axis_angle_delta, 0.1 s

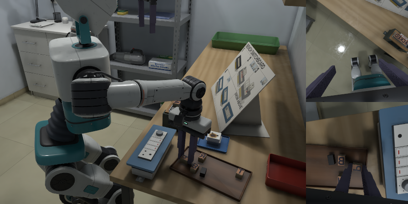R 301 -471 25, 0 0 -100, -48 88 0, 27. L 367 69 340, 0 0 -100, 0 -100 0, 128. Base. Camera -47 -1021 595, 33 81 -49, 93 -38 1

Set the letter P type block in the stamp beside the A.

right position: 0.0 0.0 1.9; rotation: 0.01 -0.02 1.00 0.8; gripper: 1.9
base: 0.0 0.0 0.0
